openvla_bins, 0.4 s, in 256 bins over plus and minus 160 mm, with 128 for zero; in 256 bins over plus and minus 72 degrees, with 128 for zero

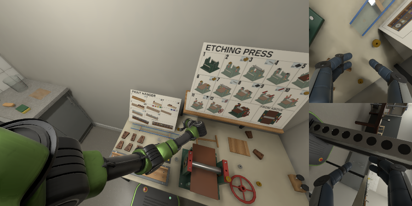R 300 721 637, -92 39 8, -20 -29 -93, 39, tips 0 -29 145, 12 28 146, -12 28 146. L 258 217 909, 7 53 85, -38 -77 51, 40, tips 0 29 145, 12 -28 146, -12 -28 146. Base. Camera 1776, 0 -64 -77

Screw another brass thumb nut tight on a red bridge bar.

128 128 128 128 128 128 80 128 128 128 128 128 128 128 128 128 103 118 152 127 150 168 79 128 128 128 128 128 128 128 128 128 128 128 128
